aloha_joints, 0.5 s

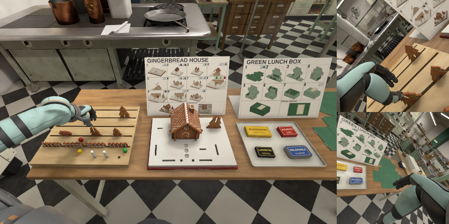R joints 128 107 -105 123 -126 98 -145, 394 -384 1277, -1 0 -100, 91 -42 -1, 81, tips 13 -10 103, 18 89 104, 3 90 105. L joints -15 73 3 112 59 -62 64, 380 507 974, 5 2 -100, -93 -36 -6, 20, tips 12 -23 104, 18 -56 105, 3 -56 105. Torso joints 354. Base. Camera 83 31 1487, 65 27 -71, 37 -93 -1
[-0.265, 1.274, 0.058, 1.946, 1.025, -1.077, 1.116, 0.25, 0.012, -0.023, 0.104, 0.018, -0.056, 0.105, 0.003, -0.056, 0.105, 2.240, 1.861, -1.827, 2.151, -2.201, 1.704, -2.528, 1.00, 0.013, -0.010, 0.103, 0.018, 0.089, 0.104, 0.003, 0.090, 0.105, 0.354, 0.000, 0.000, 0.000]

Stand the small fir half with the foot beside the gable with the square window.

[-0.247, 1.164, -0.024, 1.837, 0.897, -0.968, 1.028, 0.25, 0.013, -0.023, 0.104, 0.018, -0.056, 0.105, 0.003, -0.056, 0.105, 2.240, 1.860, -1.827, 2.152, -2.202, 1.705, -2.528, 1.00, 0.013, -0.010, 0.103, 0.018, 0.089, 0.104, 0.003, 0.090, 0.105, 0.354, 0.000, 0.000, 0.000]
